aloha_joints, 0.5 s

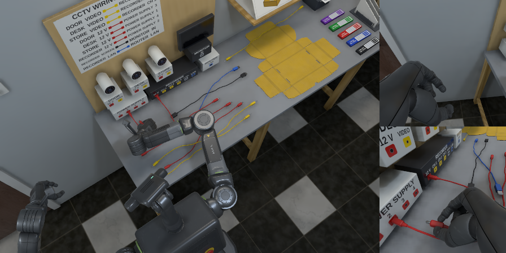R joints 117 24 -95 103 -130 113 -12, 633 -134 851, 66 7 -75, 10 -100 -1, 1, tips 15 35 125, 16 58 125, 7 44 68, -10 41 61, -22 40 55. L joints 149 76 -82 112 -78 87 -115, 465 300 1054, 12 -46 -88, -97 -24 0, 14, tips 15 -26 124, 15 -68 126, 6 -44 74, -10 -40 66, -22 -39 59. Torso joints 100. Base. Camera -120 43 2246, 39 -23 -89, -56 -83 -3
[2.608, 1.323, -1.438, 1.950, -1.368, 1.527, -2.005, 0.15, 0.015, -0.026, 0.124, 0.015, -0.068, 0.126, 0.006, -0.044, 0.074, -0.010, -0.040, 0.066, -0.022, -0.039, 0.059, 2.038, 0.421, -1.650, 1.798, -2.269, 1.964, -0.202, 0.01, 0.015, 0.035, 0.125, 0.016, 0.058, 0.125, 0.007, 0.044, 0.068, -0.010, 0.041, 0.061, -0.022, 0.040, 0.055, 0.100, 0.000, 0.000, 0.000]

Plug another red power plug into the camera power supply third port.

[2.611, 1.322, -1.436, 1.948, -1.367, 1.530, -2.005, 0.14, 0.014, -0.027, 0.124, 0.015, -0.068, 0.125, 0.006, -0.044, 0.074, -0.010, -0.040, 0.066, -0.021, -0.039, 0.059, 2.140, 0.373, -1.845, 1.573, -2.186, 1.758, -0.221, 0.00, 0.016, 0.041, 0.123, 0.017, 0.053, 0.124, 0.007, 0.044, 0.068, -0.010, 0.042, 0.060, -0.021, 0.040, 0.055, 0.099, 0.000, 0.000, 0.000]
